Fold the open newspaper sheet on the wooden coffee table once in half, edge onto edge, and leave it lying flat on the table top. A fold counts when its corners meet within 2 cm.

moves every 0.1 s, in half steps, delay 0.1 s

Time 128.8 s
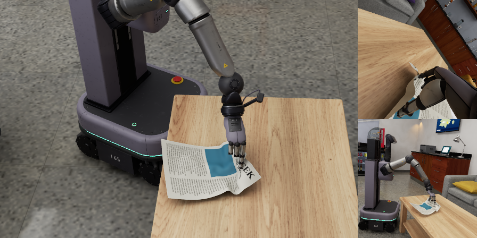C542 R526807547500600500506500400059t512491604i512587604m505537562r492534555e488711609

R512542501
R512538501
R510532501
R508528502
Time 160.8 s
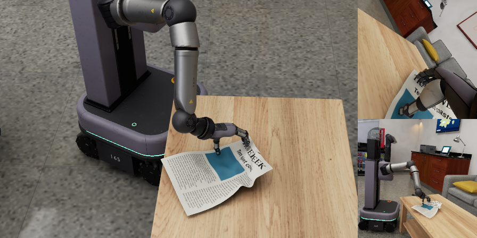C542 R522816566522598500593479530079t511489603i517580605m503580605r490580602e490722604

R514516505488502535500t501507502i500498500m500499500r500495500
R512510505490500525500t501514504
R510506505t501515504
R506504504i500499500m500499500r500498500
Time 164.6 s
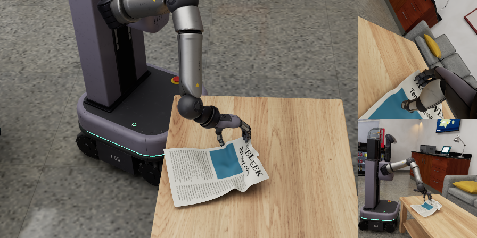C542 R523806563524597499594477525048t512508605i517570606m503568605r489570602e486716604

R486508459511510453500i501498500m500497500r500498500
R486514461511510455500t500503500i501497500r500498500
R490522467508508464500
R493530476505504476500t500501500i500499500
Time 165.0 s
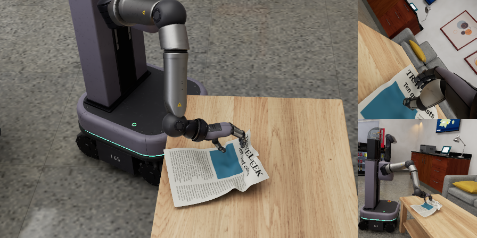C542 R522807556548588504586452518039t512513605i518565606m504564605r489565603e478724592

R495532486t500504499i499497499m500498499
R496532492t500501500i500499500m500499500
R498530496t500501500
R498528498
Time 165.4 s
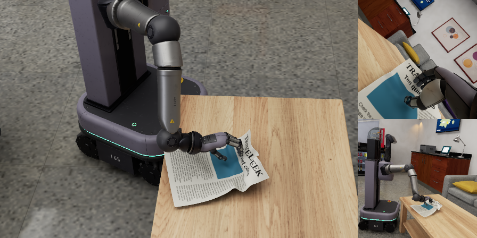C542 R521813554554584505582446516035t512516605i518563605m504563605r489564603e476730589

R498520500
hold
hold
hold
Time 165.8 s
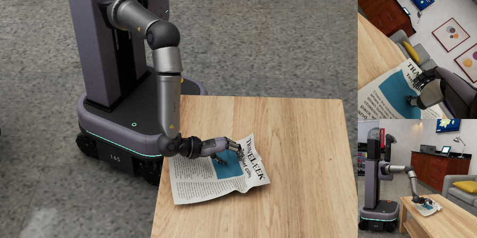C542 R521815553554584505582446516033t512517604i518563606m504563605r489564603e476732588

Rt500498500
Rt500497500
R504502502500502504500t500492500i500504500m500505500r500504500
R510502503497502514500t500481500i500513500m500513500r500512500
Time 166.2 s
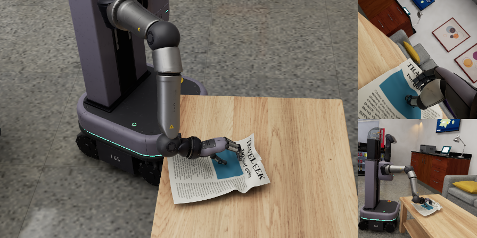C542 R521815553554584505582446516033t513517604i518563606m504563605r489564603e476732588

R516502505494502526500t501471499i500519500m500519500r500517500
R518506505494500534500t501469497r500515499
R516512505494500540500t501469495
R514518503494502542500t501470493
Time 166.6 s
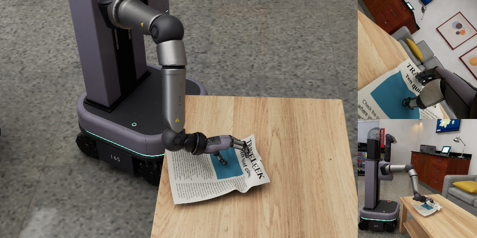C542 R523814554543590502589457517063t512506606i518582606m503581605r489581602e482728593

R512520503492502542500t501472492r500501500
R512522503492502542500t501476492
R512522503492500540500
R514520503492500540500t501501501r500496500
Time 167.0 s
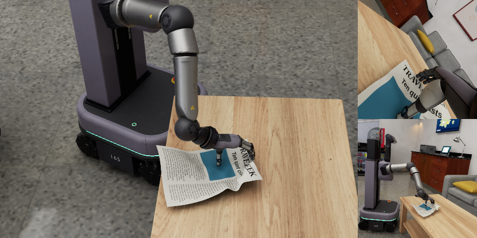C542 R525817554521598498596480518081t512484601i518582606m503583605r489583602e488726600

R514518505494500536500t500513504i499499500m500499500r500494500
R514512503494500526500t500516505
R512508505t500515504r500498500
R508506502t501512503i500499500m500499500r500499500
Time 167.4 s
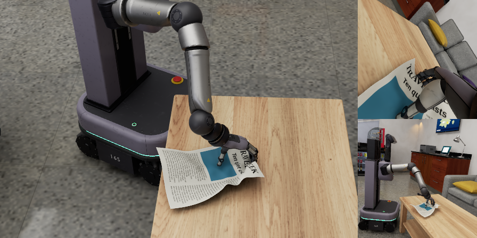C542 R526819554503600494598498519079t512490603i517582606m503581605r489578602e493728605

R506508502i500499500r500498500
hold
R502506502t500505501
R502500502t500504501
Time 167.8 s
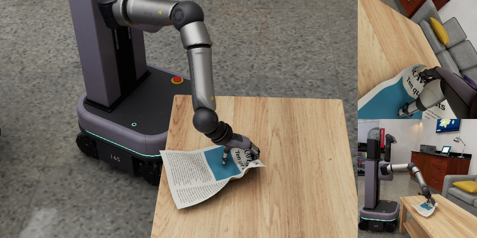C542 R527818554502600493598499519073t512494604i517580606m503580605r489578602e493728605

R502490502
R500476502t500503500i501501500
R500464502
R500468502t500499500i500502500m500503500r500506500
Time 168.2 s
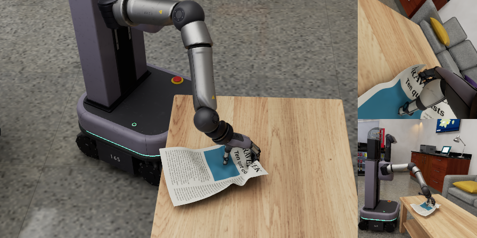C542 R527817554501600494598500519071t512498605i518581606m503580605r489577602e493726606

R500480502r500506500
Rm500502500
hold
hold
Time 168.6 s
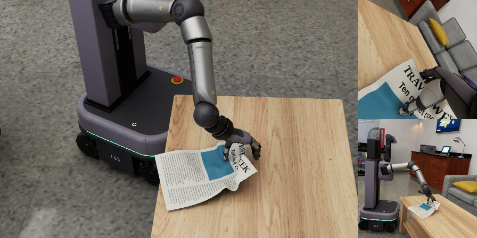C542 R527814555501600494598500519074t512496605i517583606m503583605r489583602e493725607

hold
hold
R492486494503500486500t500501500i500499500m500497500r500497500
R485476487506500470500t500509500i500490500m500489500r500488500
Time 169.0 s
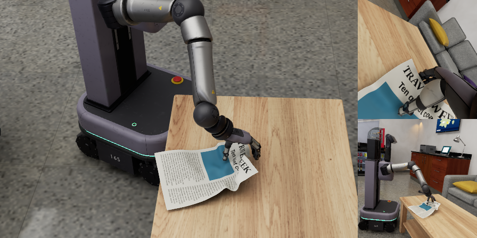C542 R527814554502600494598500519074t512496605i517583606m503583605r489583602e493724607

R479470477508500458500t500510500i500489500m500488500r500487500
R480472471509500454500t500509499i500490499m500488500r500488500
R480476461509500452500t500508499i500490499m500490500r500495500
R483482457509500452500t500510500i500496500m500495500r500495500
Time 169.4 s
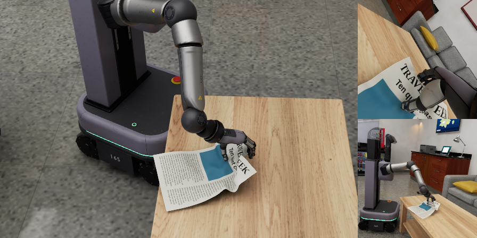C542 R525810551523597498596478518051t512507605i517571605m503569605r489568602e485724598

R481492455509500452500t500504500i500495500m500496500r500496500
R482502459509500454500t500504500i500496500
R486514465506500464500t500500499i500499500m500499500r500496500
R490522473503500476500t500504500i500498500m500498500r500495500
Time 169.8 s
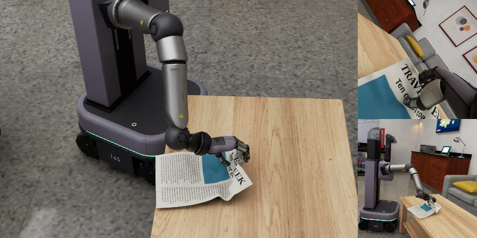C542 R523808544548588503586453517039t512513605i517564605m503564605r490564602e475732588

R493526484t500504500r500495500
R495528490500502494500i500498500
R498528496t500504500i500497500m500498500r500497500
R498526498m500498500r500497500
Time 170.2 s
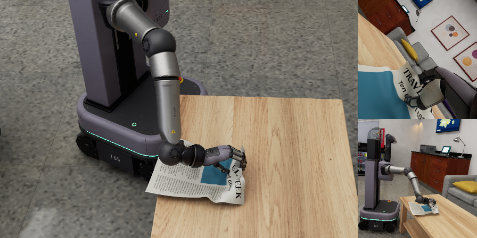C542 R522813541554584504583446516034t513517604i517563605m504562605r489559602e473739585

R500518500500500500500m500498500r500497500
Ri500499500m500498500r500496500
Ri500499500m500498500
hold
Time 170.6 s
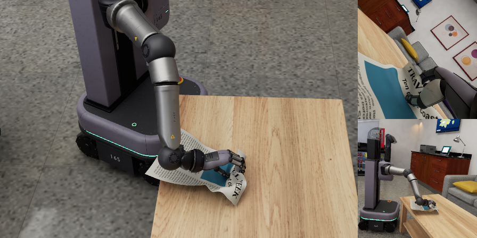C542 R522815540554584504582446515028t513520604i517561605m504560605r489556602e473741585

Rr500498500
Ri501498500m500499500r500498500
hold
hold
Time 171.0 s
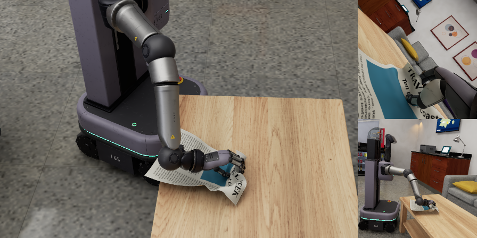C542 R522815540554584504582446515027t513520604i518560605m504558605r489555603e473741585

R506502504500500508500t500497500i500501500m500502500r500502500
R514502507497498520500t500488501i500511501m500512501r500513501
R520502507494498532500t500479501i500520501m500521501r500521501
R520502507492498538500t500478501i500520500m500521500r500523499
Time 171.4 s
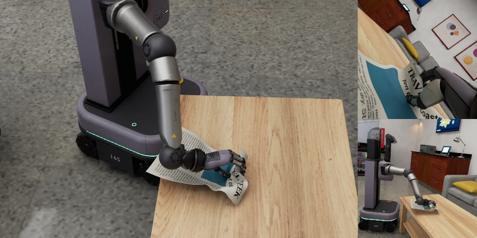C542 R524815541548588504586453517042t512515605i518571607m504569606r489567604e475739587

R518508505492500542500t501477499r500516498
R514514503492502542500t501477497
R514518503492502542500t502476495
R514520503492502542500t502477494
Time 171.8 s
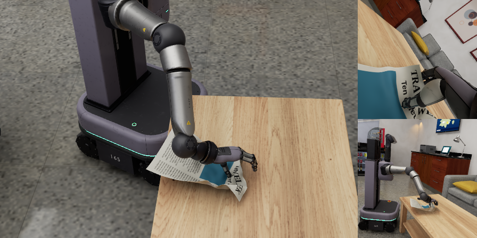C542 R526815542530596500594471519066t512504606i518583606m504582606r489582602e482735592

R512522503492500542500t502482495
R512522503492500540500t503489496
R512516505494500532500t502496498
R512510505t502501500
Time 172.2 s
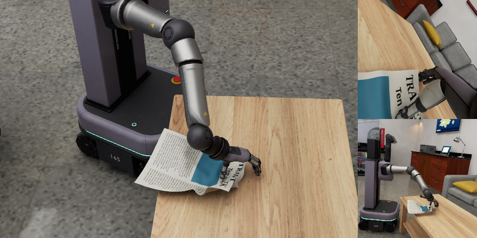C542 R528819542507600495598494519081t513484601i518583606m504582606r489583602e488737597

Rt501506502
R508506502t501510503i500500499m500502500
Rt500510503
Rt500508502m500504500
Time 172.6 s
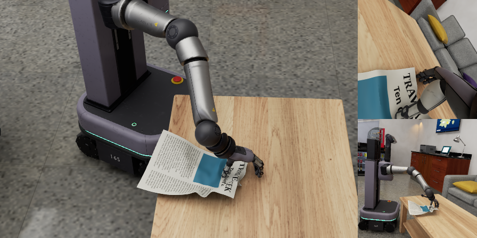C542 R529819542502600494598499519078t514490603i518582605m504580605r489583602e489737598

R502502502t498506502i499500500m500505501
R502494502t498506501m500506501
R502482502
R502468502m500504500
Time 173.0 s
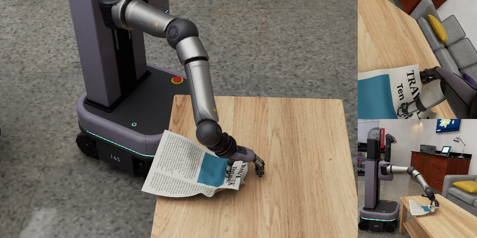C542 R529818542502600494598499519074t513497605i517582605m504583605r489583602e489737598

R500464502t499501500m499500500
R500472502t500498500i501500500m500498500
hold
hold
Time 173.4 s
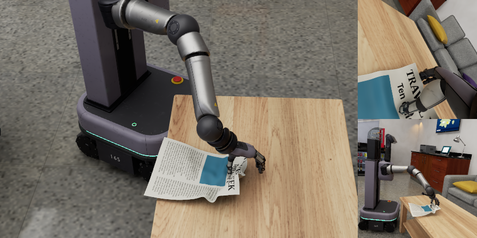C542 R529814542501600494598500519073t512497605i518582605m503584605r489583602e489734599

Rm500499500
hold
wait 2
R490488495501500486500t500505500i500494500m500495500r500494500
R483476487504500470500t500511500i500488500m500488500r500487500
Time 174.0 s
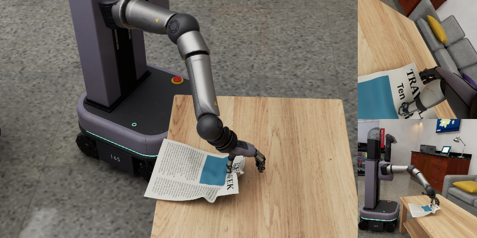C542 R529814542501600494598500519073t512497605i518582605m503583605r489582602e489733599

R477470479508500458500t500511500i500488500r500487500
R478472471509500454500t500510500i500488500m500488500r500488500
R480478463509500452500t500510500i500495500r500495500
R481484457509500452500t500503500i500495500r500495500
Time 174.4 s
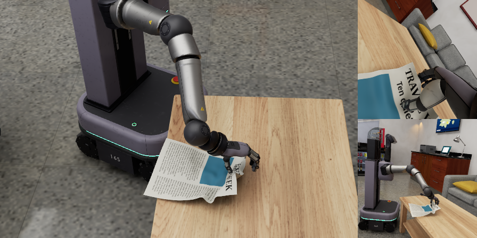C542 R527809538523597499596478519046t512509605i518567605m503569606r489567602e481733592

R479494457509500452500t500503500i500497500m500496500
R480502459509500454500t500499500i499500500m500499500r500497500
R484512467506500464500t500504499i500498499m500498499r500495500
R487520475503502476500t500504499i500497499m500498499r500495500
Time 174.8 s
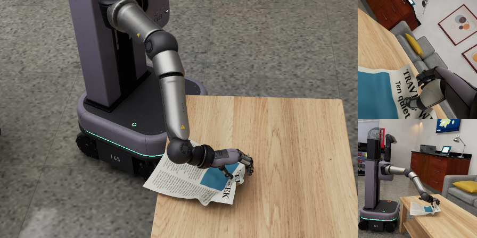C542 R525809532547588504586453517040t512513605i517565605m503565606r489563602e471744584

R491526483i500497500r500496500
R494528492500500494500t500503500i500498500m500498500r500497500
R498528496i500498500
R500526500t500502500m500498500r500498500
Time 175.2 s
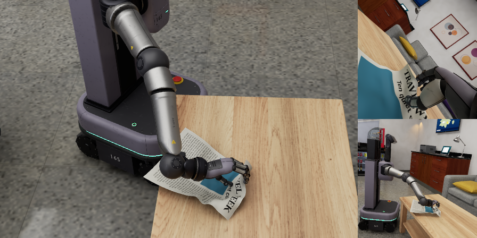C542 R524813529554584505583446516032t513517604i518561605m503563605r489558602e467753583

R500518500m500498500r500498500
Rm500498500
hold
Rt500498501r500499500
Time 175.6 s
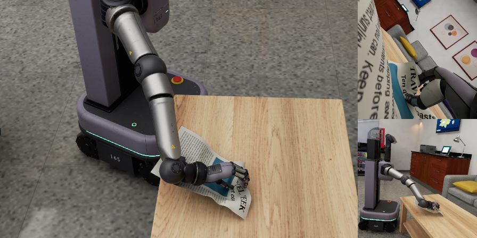C542 R524815528554584505582446516028t513520604i518560605m503562605r489556602e466757583

hold
Rr500499500
Ri500499500m500498500r500499500
hold
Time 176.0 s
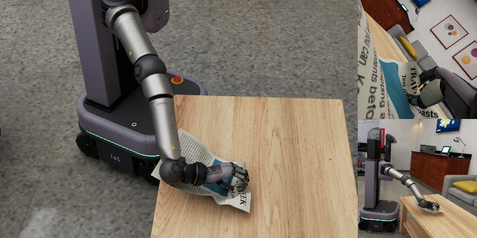C542 R524815528554584505582446516028t512520604i518560605m503561605r489555602e466757583

R506502504498502508500t500495500i500502501m500501500r500502501
R514502507495502520500t500487501i500511502m500510501r500514502
R520502507494502532500t500479501i500520501m500519501r500521501
R522504507494500538500t500478501i500519500m500519500r500523499
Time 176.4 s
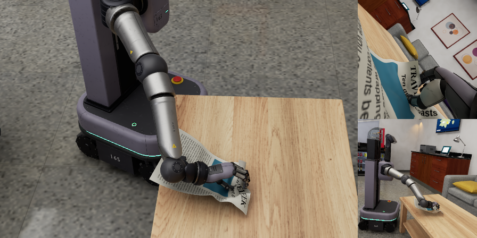C542 R525815529550587503585450516038t512517604i518567606m503566606r489563604e469753583

R518508505494500542500t501477499i500512499r500516498
R516514505492500542500t502476497i500505499
R514518503492502542500t502477495
R512520503492502542500t503478495
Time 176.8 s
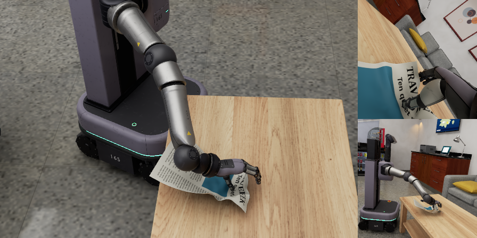C542 R528815530530595499594471518066t511503606i518582606m503582606r489582602e475748587

R512522503492502542500t503482495
R512522503492500540500t503488496
R512518505494500532500t502495498
R512510505t502501500
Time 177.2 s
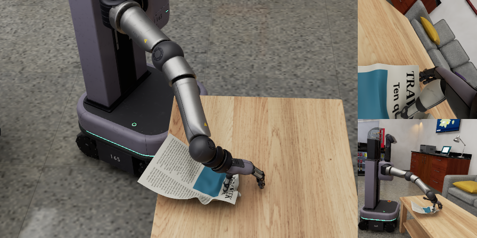C542 R529819530507600495598494519081t513484601i518583605m503582606r489583602e479751589

Rt501505502
R506506502t499509503m500502500
R504506502t499510503
Rt498509503m500505501
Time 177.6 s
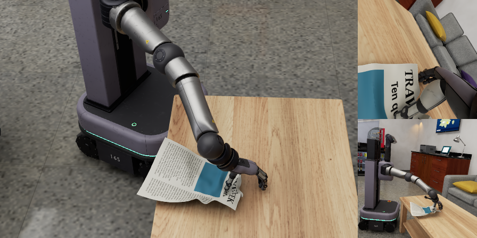C542 R530819530502600494598499518079t514489603i518583605m503579605r489583602e479752589

R502502502t499508502
R502494502m500505501
R502482502t499507501m500505500
R500468502t500505500
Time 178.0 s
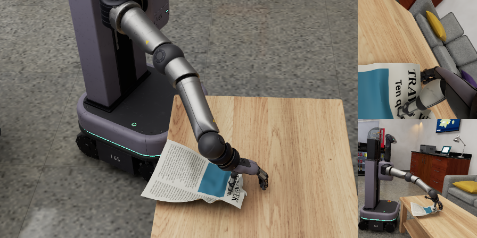C542 R531818530502600494598499519075t512496605i518583605m503583606r489583602e479751589

R500464502m500500499
Rt500498500m500498500
Rt500496500
R498494502m500498500
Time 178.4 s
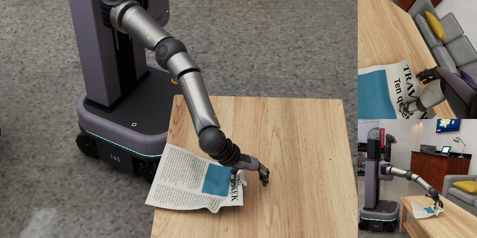C542 R531814530501600494598500519073t512498605i518583605m503584605r489583602e481747590

hold
hold
hold
hold
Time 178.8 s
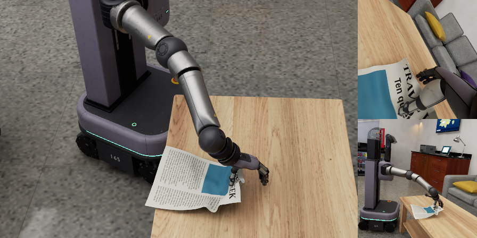C542 R531814530501600494598500519074t512496605i518583605m503583605r489583602e481747590

hold
R500480504
R498460506
R493438516500508500500
R488426529502516500500
R481424545502528500500
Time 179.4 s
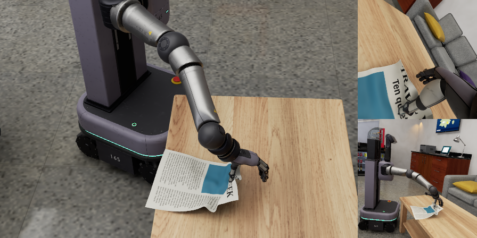C542 R530808531501600494599500516074t512496605i518583605m503583605r489583602e485737594

R472430558504534500500
R466440572504538500500e527382582
R459450582506540500500
R457462590506538502500
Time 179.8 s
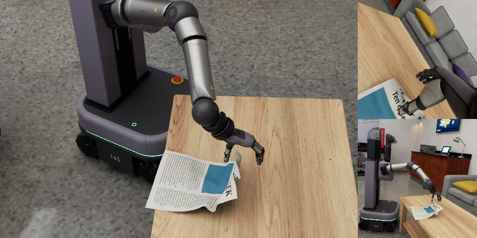C542 R526797540501600495600499498074t512496605i518583605m503583605r489583602e490718607

R454470593504536502500
R452478597504532502500
R452482595504530500500e493432582
R452488591504526500500e476432565
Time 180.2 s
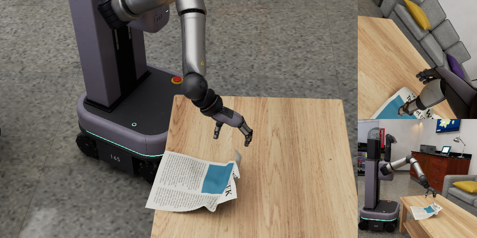C542 R519792555500600498597499478074t512496605i518583605m503583605r489583602e491705621

R459492584504522500500e461432546
R468496568504518502500e460444532
R477496551502512502500e469458522
R486498531e481476513
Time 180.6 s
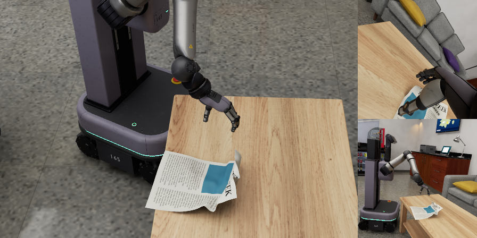C542 R513791568500600499594500466074t512496605i518583605m503583605r489583602e485696628

hold
hold
hold
hold
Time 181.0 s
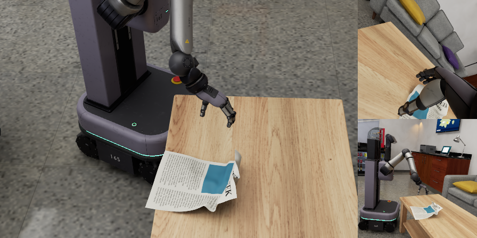C542 R511791571500600499593500464074t512496605i518583605m503583605r489583602e484694629

Re488494491
Re469482478
Re452474465
Re440472456
R500498500500504500500t501494498i500506499m500507500r500507500e442476457
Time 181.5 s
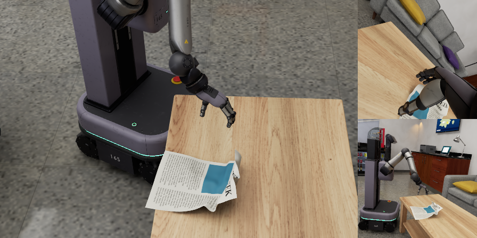C542 R511791571500600500593500464074t512496605i518583605m503583605r489583602e478691624

R498498494500510500500e460484472
R497498488500518500500i500505499
R495498478500530500500
R494498472500540502500t500499500
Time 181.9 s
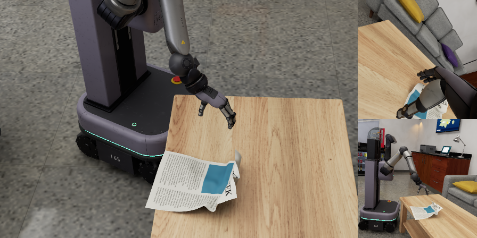C542 R511791569499600500591500458081t513490603i518589604m503589605r489589602e473689621

R492498465500546502500
R490496463498548502500
R490496461498550502500
R490496461498550502500
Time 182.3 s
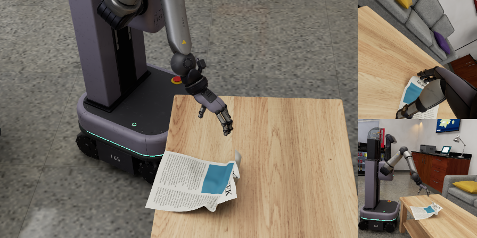C542 R509790563498600500575501434081t513489603i518589604m503589605r489590602e475690622

R490498461498550502500
R490498461498550502500
R492498461498550502500
R492498461500550502500
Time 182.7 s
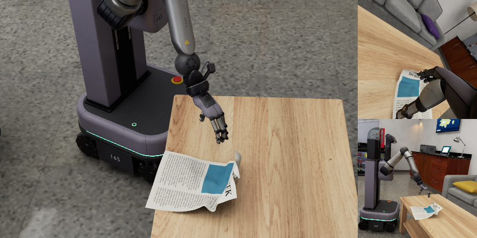C542 R508790557497600500556501417081t513490603i518589604m503589605r489590602e476691620

R492496461500548502500
R490496461498548502500
R490496463498550502500
R490498463498550502500
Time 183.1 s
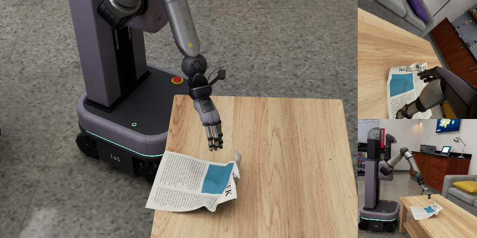C542 R507790551496600500531501405081t513490603i518589604m503589605r489590602e474692616

R490498463500550502500
R490498461500550502500
R490498461498548502500
R492498463498548502500
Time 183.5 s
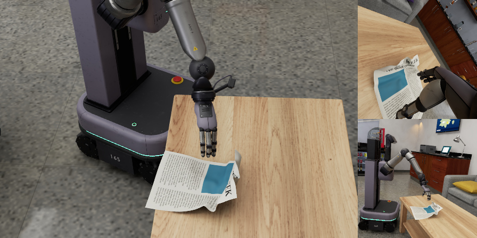C542 R505790544495600501503502400081t513490603i518589604m503589605r489590602e475695612

R490496463498550502500
R490496463498550502500
R490498461498550502500
R490498461498548502500
